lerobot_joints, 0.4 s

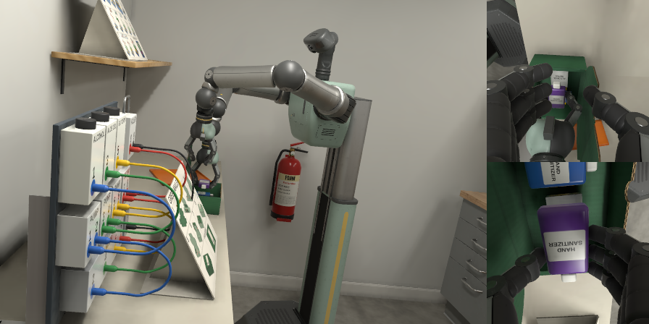R joints 96 -2 -113 78 -68 10 3, 524 60 964, 0 1 -100, -98 20 0, 42, tips 0 -31 145, 23 28 146, 0 28 147, -23 28 147. L joints 111 36 -113 90 -72 24 -48, 577 191 1096, -4 -18 -98, 97 -22 0, 34, tips 0 26 145, 23 -25 146, 0 -25 146, -23 -25 147. Torso joints 834. Base. Camera 850 1787 1451, -26 -94 -21, -96 24 13
{"right_j1.pos": 95.5, "right_j2.pos": -2.4, "right_j3.pos": -112.6, "right_j4.pos": 77.8, "right_j5.pos": -68.3, "right_j6.pos": 9.7, "right_j7.pos": 2.6, "right_grip.pos": 33, "right_thumb_x.pos": 0.0, "right_thumb_y.pos": -31.2, "right_thumb_z.pos": 144.7, "right_index_x.pos": 23.0, "right_index_y.pos": 28.4, "right_index_z.pos": 146.5, "right_middle_x.pos": 0.0, "right_middle_y.pos": 28.2, "right_middle_z.pos": 146.6, "right_ring_x.pos": -23.0, "right_ring_y.pos": 28.1, "right_ring_z.pos": 146.9, "left_j1.pos": 110.5, "left_j2.pos": 36.2, "left_j3.pos": -112.9, "left_j4.pos": 90.2, "left_j5.pos": -71.9, "left_j6.pos": 24.3, "left_j7.pos": -48.1, "left_grip.pos": 27, "left_thumb_x.pos": 0.0, "left_thumb_y.pos": 26.2, "left_thumb_z.pos": 144.8, "left_index_x.pos": 23.0, "left_index_y.pos": -25.0, "left_index_z.pos": 146.4, "left_middle_x.pos": 0.0, "left_middle_y.pos": -25.0, "left_middle_z.pos": 146.4, "left_ring_x.pos": -23.0, "left_ring_y.pos": -24.9, "left_ring_z.pos": 146.5, "t1.pos": 834.0, "forward.pos": 0.0, "left.pos": 0.0, "turn_left.pos": 0.0}

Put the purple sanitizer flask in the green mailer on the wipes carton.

{"right_j1.pos": 93.8, "right_j2.pos": -3.5, "right_j3.pos": -113.9, "right_j4.pos": 75.5, "right_j5.pos": -67.5, "right_j6.pos": 9.1, "right_j7.pos": 1.7, "right_grip.pos": 22, "right_thumb_x.pos": 0.0, "right_thumb_y.pos": -22.1, "right_thumb_z.pos": 142.6, "right_index_x.pos": 23.0, "right_index_y.pos": 23.4, "right_index_z.pos": 145.5, "right_middle_x.pos": 0.0, "right_middle_y.pos": 23.3, "right_middle_z.pos": 145.6, "right_ring_x.pos": -23.0, "right_ring_y.pos": 23.1, "right_ring_z.pos": 146.0, "left_j1.pos": 110.5, "left_j2.pos": 36.2, "left_j3.pos": -112.9, "left_j4.pos": 90.1, "left_j5.pos": -71.9, "left_j6.pos": 24.3, "left_j7.pos": -48.2, "left_grip.pos": 27, "left_thumb_x.pos": 0.0, "left_thumb_y.pos": 26.2, "left_thumb_z.pos": 145.1, "left_index_x.pos": 23.0, "left_index_y.pos": -25.1, "left_index_z.pos": 146.3, "left_middle_x.pos": 0.0, "left_middle_y.pos": -24.6, "left_middle_z.pos": 146.5, "left_ring_x.pos": -23.0, "left_ring_y.pos": -24.8, "left_ring_z.pos": 146.6, "t1.pos": 834.0, "forward.pos": 0.0, "left.pos": 0.0, "turn_left.pos": 0.0}
